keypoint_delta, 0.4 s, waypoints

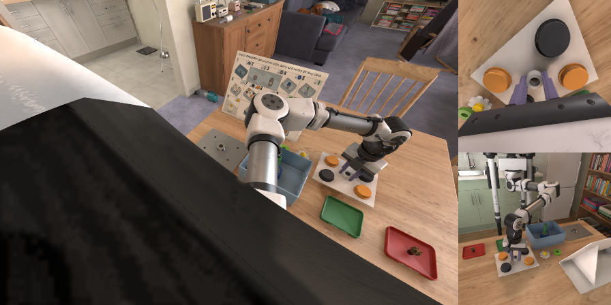R 447 553 342, 0 100 0, 56 0 -83, 29. Base. Camera 589, 0 78 63, 100 0 0

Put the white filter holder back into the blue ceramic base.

R473394502515499475483499523 B500500500
